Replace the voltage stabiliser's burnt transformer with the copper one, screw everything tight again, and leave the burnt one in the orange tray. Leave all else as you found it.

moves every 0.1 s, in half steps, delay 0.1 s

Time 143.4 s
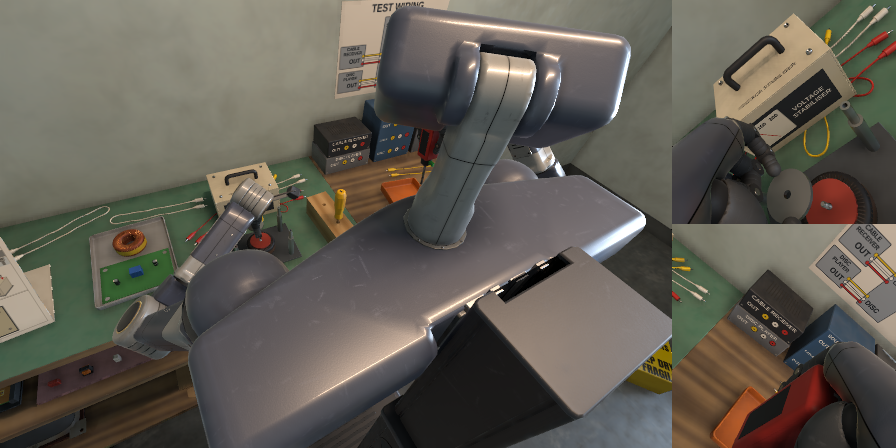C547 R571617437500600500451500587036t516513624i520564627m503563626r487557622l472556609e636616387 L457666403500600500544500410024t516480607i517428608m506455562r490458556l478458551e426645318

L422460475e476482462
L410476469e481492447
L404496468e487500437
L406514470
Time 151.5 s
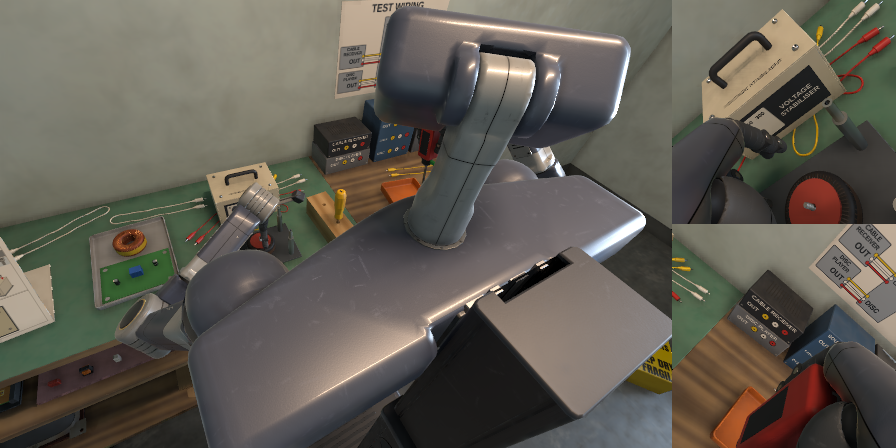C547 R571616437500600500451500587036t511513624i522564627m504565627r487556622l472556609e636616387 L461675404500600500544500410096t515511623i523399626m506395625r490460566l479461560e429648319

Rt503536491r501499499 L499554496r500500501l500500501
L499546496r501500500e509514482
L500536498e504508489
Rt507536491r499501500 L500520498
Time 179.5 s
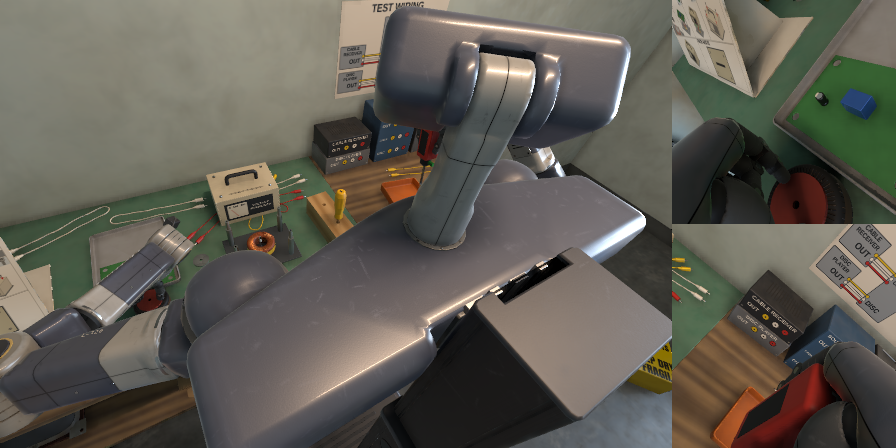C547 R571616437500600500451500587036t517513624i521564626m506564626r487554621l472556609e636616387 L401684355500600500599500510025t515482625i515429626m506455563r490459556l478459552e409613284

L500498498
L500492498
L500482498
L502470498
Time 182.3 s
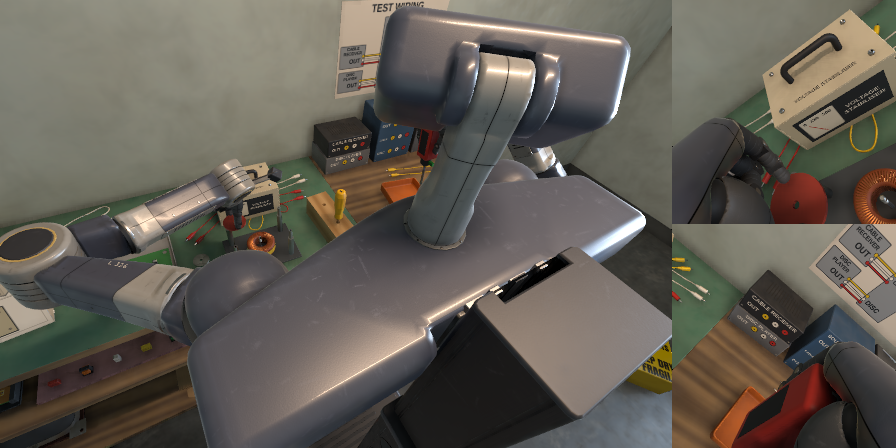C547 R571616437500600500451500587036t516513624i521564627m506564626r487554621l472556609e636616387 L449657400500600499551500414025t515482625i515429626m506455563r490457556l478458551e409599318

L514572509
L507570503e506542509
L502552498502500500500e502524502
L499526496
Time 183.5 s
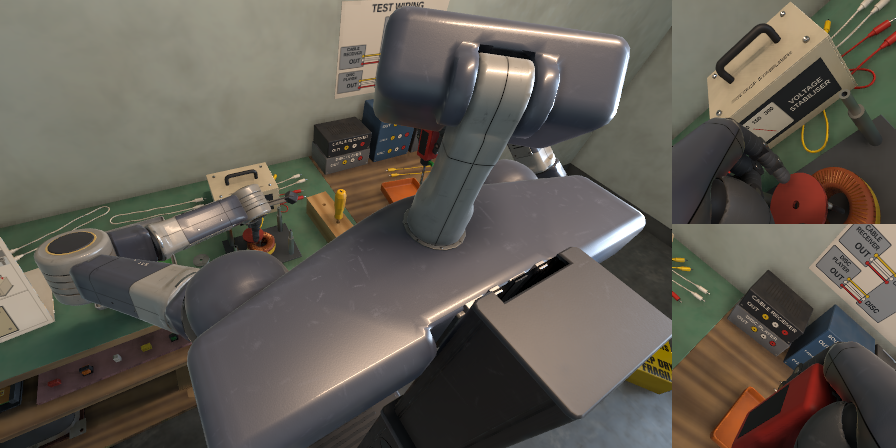C547 R571616437500600500451500587036t516513624i521564627m506564626r487554621l472556609e636616387 L459674405500600500544500410025t515482625i515429626m506455563r490457556l478458551e414611328

L512508500
L504506497
hold
hold
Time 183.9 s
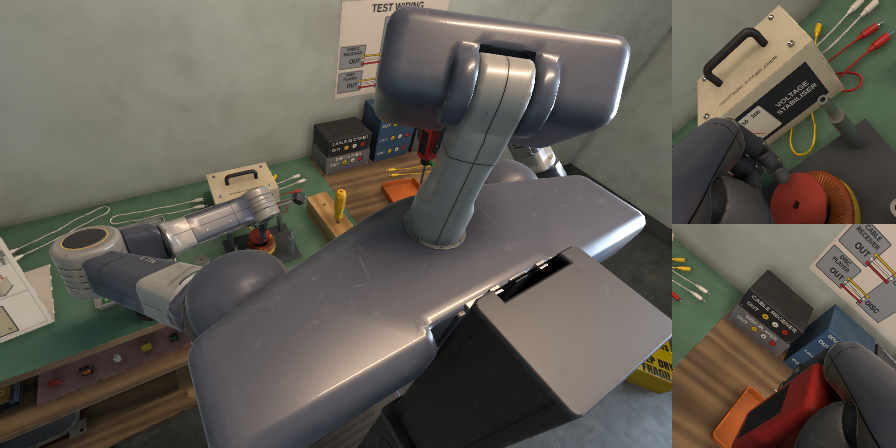C547 R571616437500600500451500587036t516513624i521564627m506564626r487554621l472556609e636616387 L461676405500600500544500410025t515482625i515429626m506455563r490457556l478458551e415612329

hold
L500502498
L499508496
Rt503536490m499487494 L499510496
L500510498e500500502
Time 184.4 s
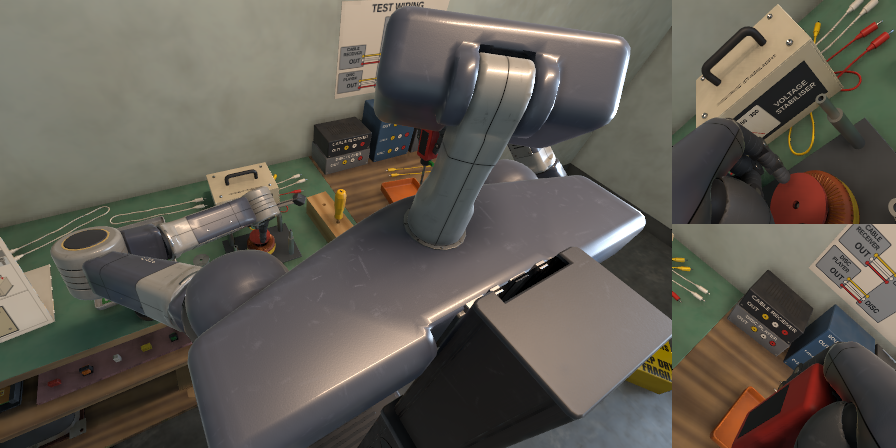C547 R571616437500600500451500587036t516513624i521564627m506564626r487554621l472556609e636616387 L462677405500600500544500410025t515482625i515429626m506455563r490457556l478458551e415613329

L500510498
L500510498
L499510496
L499510496
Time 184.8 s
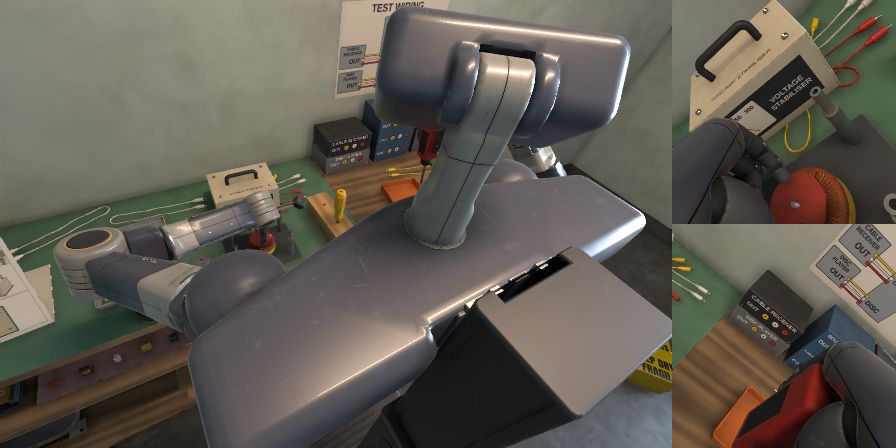C547 R571616437500600500451500587036t516513624i520565627m504564626r487554621l472556609e636616387 L462680405499600500544500410025t515482625i515429626m506455563r490457556l478458551e415614329

L500510498
L500506498
hold
hold
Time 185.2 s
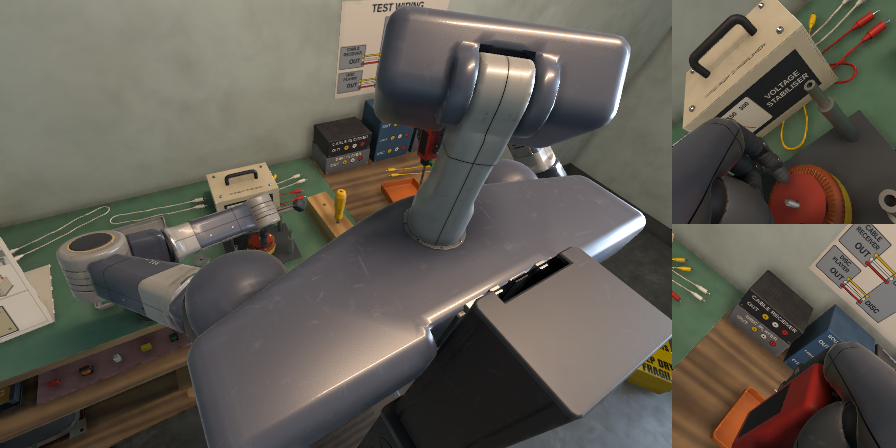C547 R571616437500600500451500587036t516513624i520565627m504564626r487554621l472556609e636616387 L462681405500600500544500410025t515482625i515429626m506455563r490457556l478458551e415615329

Lt501483497
Lt501489498i502510498m500500502r500501502l500501501
Lt500500499i500497500m500501507r500502506l501502505
Lt500508500i500488500m500502508r500501506l501503506
Lt500510500i500486500m500500506r500502508l501502506
Rt501536490 Lt500508500m500500505r500501505
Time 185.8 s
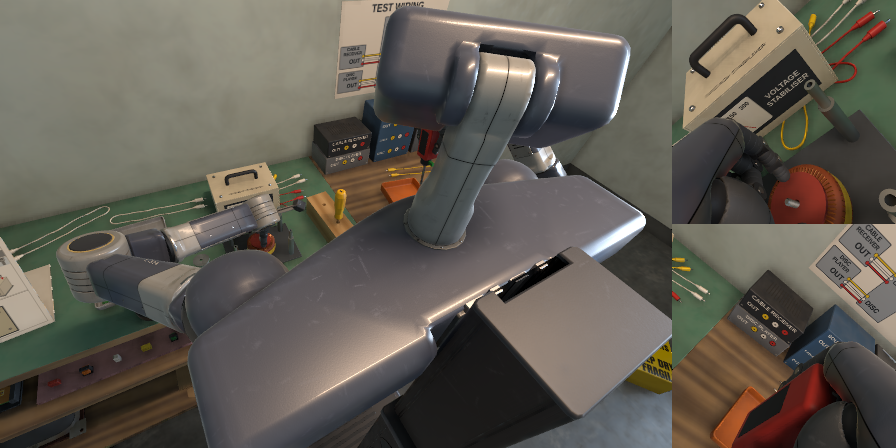C547 R571616437500600500451500587036t516513624i520565627m504564626r487554621l472556609e636616387 L462681405500600500544500410031t515486624i515422626m506457570r490459562l479461556e415615329

Li500496500r500501503
Lr500500501l500500502
Li500501500
hold
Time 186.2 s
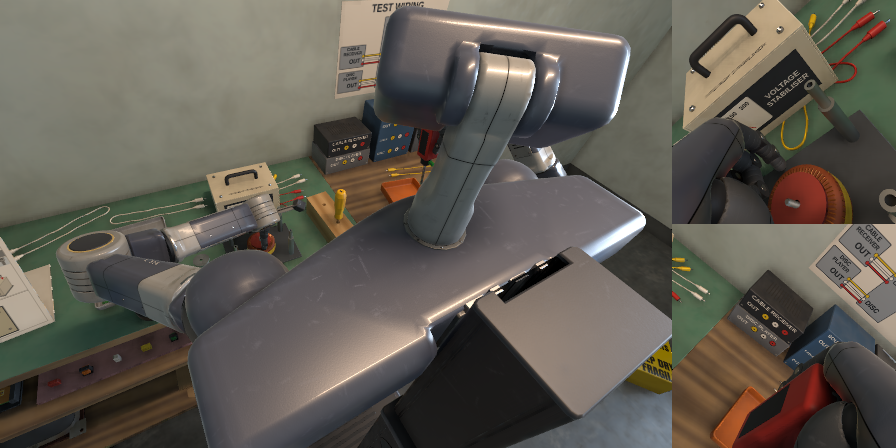C547 R571616437500600500451500587036t516513624i520565627m504564626r487554621l472556609e636616387 L462681405500600500544500410040t515491624i515415626m506457574r490460566l479461559e415615329

hold
L499480496
L499462496
L500458498e496474503
L500466498e496476503
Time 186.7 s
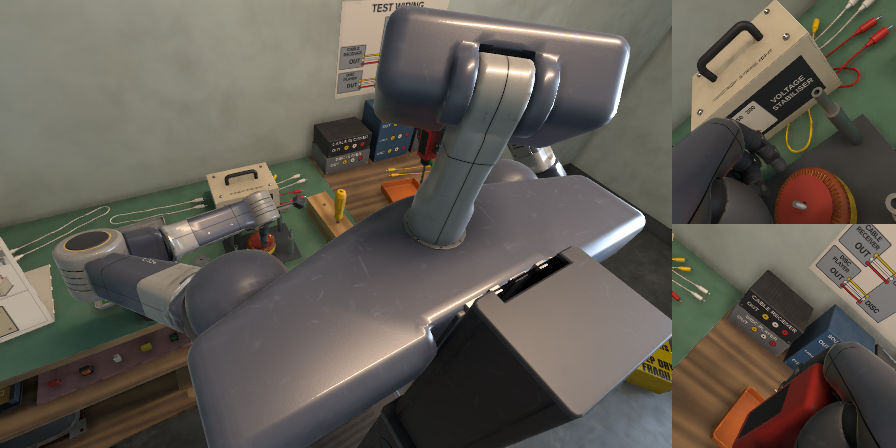C547 R571616437500600500451500587036t516513624i520565627m504564626r487554621l472556609e636616387 L461676405500600500544500410040t515491624i515416626m506457574r490460566l478461560e414611329

L502480498
hold
hold
hold
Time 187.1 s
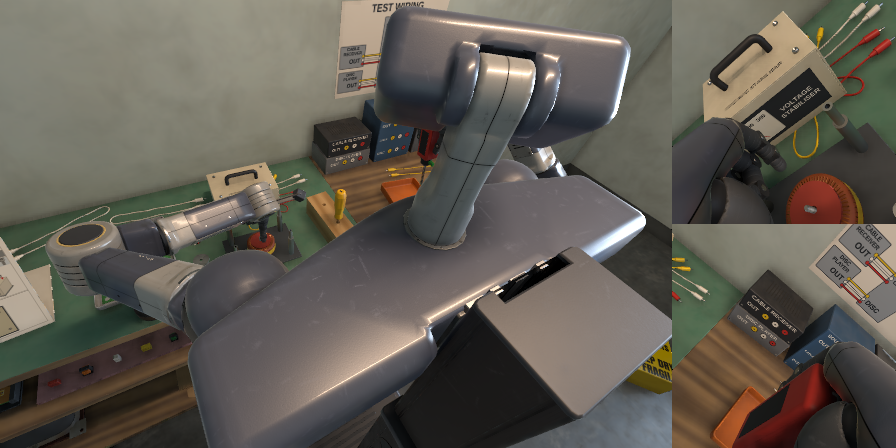C547 R571616437500600500451500587036t516513624i520565627m504564626r487554621l472556609e636616387 L462673405499600500544500410040t515491624i515416626m506457574r490460566l478461560e414610329

Li500499500
Lt500505501i500493500
Lt500512501i500486500
Lt500517499i500482498
Lt500515498i500486498
hold
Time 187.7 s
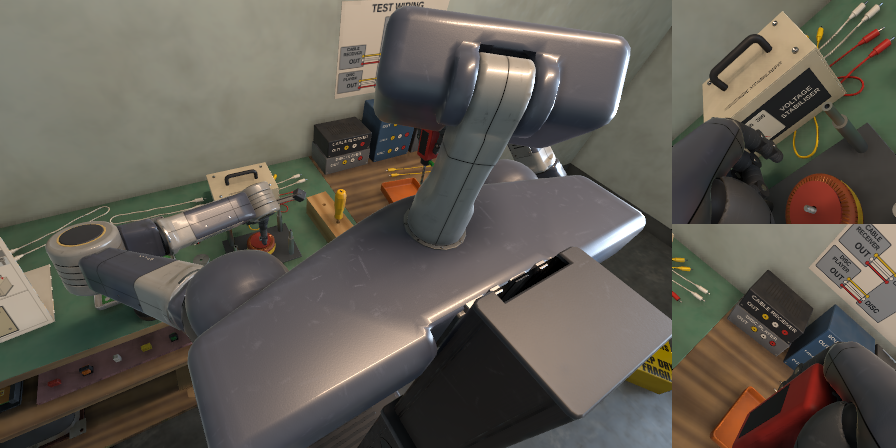C547 R571616437500600500451500587036t516513624i520565627m504564626r487554621l472556609e636616387 L462673405500600500544500410063t515506624i515399625m506457574r490460566l478461560e414610329

hold
hold
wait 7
L497464496t500494501i500512502
L491432496t500489502i500518499
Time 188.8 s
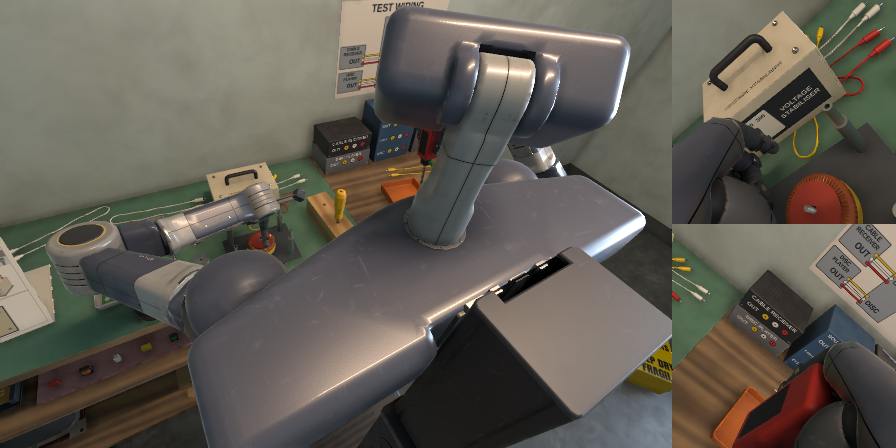C547 R571616437500600500451500587036t516513624i520565627m504564626r487554621l472556609e636616387 L462672405500600499544500410071t515512623i515395624m506457574r490460566l478461560e414610329

L466430484t500486500i500516496e481460465
L439444471t500488496i500512487e473464436
L417468464t500490492i500504493e470474414
L406490460t500489485i500503492e477488407
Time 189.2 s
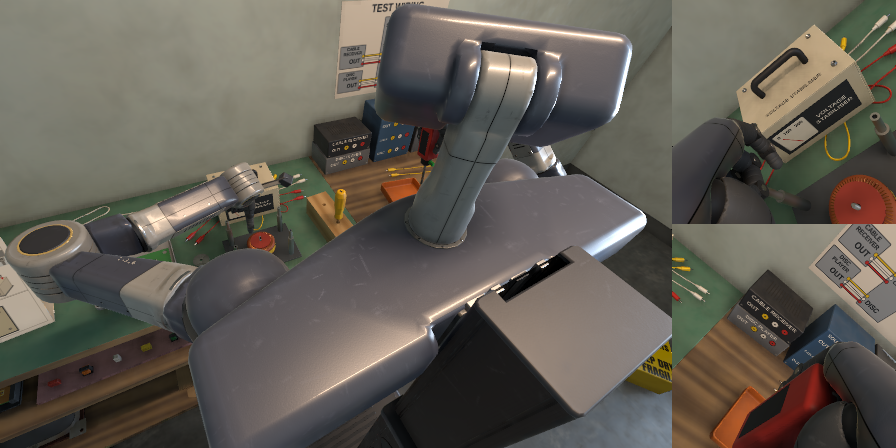C547 R571617437500600500451500587036t516513624i520565627m504564626r487554621l472556609e636616387 L450658400499600500544500410041t515493621i515418615m506457574r490460566l478461560e409601317

L402500459t500490493i500503499e482496400
L402500459t501487500i502515493m500500498r500500498l500499498e492500408
L404504460t500501499i500501497m500499500r500500501l501500500e497504413
L411514461502500498500t500498497i500501500r500499500l501500500e503504424
